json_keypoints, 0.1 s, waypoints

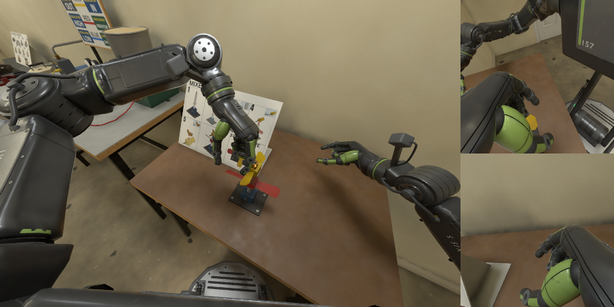R 461 -281 160, 41 71 -57, 87 -50 -1, 34, tips 15 13 124, 15 80 126, 7 44 74, -10 40 66, -22 39 60. L 316 14 261, -38 17 -91, 39 92 0, 30, tips 15 -16 124, 15 -78 125, 6 -44 74, -10 -40 66, -21 -39 60. Base. Camera 101 3 527, 68 4 -73, 6 -100 0
{"right": {"points": [412.4, -366.4, 228.0, 438.0, -267.3, 159.8, 484.4, -294.2, 159.3], "thumb": [15.4, 13.4, 124.4], "index": [15.4, 80.3, 125.6], "middle": [6.5, 44.0, 74.1], "ring": [-9.8, 40.0, 66.2], "little": [-21.5, 38.8, 59.6]}, "left": {"points": [361.7, -5.7, 370.1, 326.3, 36.9, 260.8, 306.7, -8.7, 260.7], "thumb": [14.8, -16.1, 124.2], "index": [14.9, -77.9, 125.1], "middle": [6.3, -43.6, 74.2], "ring": [-9.9, -39.9, 65.8], "little": [-21.4, -39.3, 59.8]}, "base": [0.0, 0.0, 0.000]}

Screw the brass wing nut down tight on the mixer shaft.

{"right": {"points": [413.0, -366.9, 228.1, 438.2, -268.0, 159.6, 484.5, -294.5, 159.1], "thumb": [15.5, 13.5, 124.4], "index": [14.6, 81.1, 125.4], "middle": [6.6, 44.0, 74.2], "ring": [-9.9, 39.9, 65.7], "little": [-21.3, 38.8, 59.6]}, "left": {"points": [359.5, 24.5, 348.6, 301.0, 56.7, 245.8, 294.9, 8.0, 245.8], "thumb": [14.8, -15.9, 124.2], "index": [14.8, -78.1, 125.1], "middle": [5.6, -43.6, 73.9], "ring": [-9.9, -39.9, 65.7], "little": [-21.4, -39.3, 60.1]}, "base": [0.1, -0.1, 0.000]}
